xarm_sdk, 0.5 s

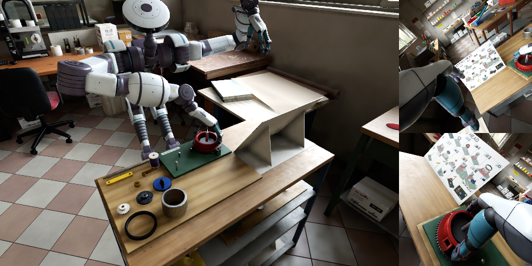R 664 73 78, 3 0 -100, 82 56 2, 109, tips 23 -10 153, 29 119 155, 6 119 155. L 477 484 423, 0 0 -100, -100 0 0, 119, tips 21 14 152, 30 -130 154, 6 -130 154. Base. Camera 1467 -424 746, -72 41 -56, 49 87 0
right.set_servo_cartesian([663.5, 73.3, 77.9, 178.7, 0.9, 124.4])
right.set_gripper_position(776)
right.move_thumb(23.5, -9.7, 152.6)
right.move_index(29.4, 119.5, 155.0)
right.move_middle(5.8, 119.3, 154.8)
left.set_servo_cartesian([477.0, 483.5, 423.3, 179.9, 0.0, -90.0])
left.set_gripper_position(850)
left.move_thumb(21.5, 13.6, 151.9)
left.move_index(29.9, -129.6, 153.6)
left.move_middle(5.8, -130.1, 154.5)
base.move(0.0, 0.0, 0.0)

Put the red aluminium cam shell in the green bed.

right.set_servo_cartesian([663.6, 73.2, 77.4, 178.8, 0.9, 124.7])
right.set_gripper_position(827)
right.move_thumb(23.4, -14.0, 151.8)
right.move_index(29.8, 122.9, 154.8)
right.move_middle(5.6, 124.1, 154.7)
left.set_servo_cartesian([476.6, 483.4, 423.3, 180.0, 0.0, -90.0])
base.move(0.1, 0.0, 0.0)
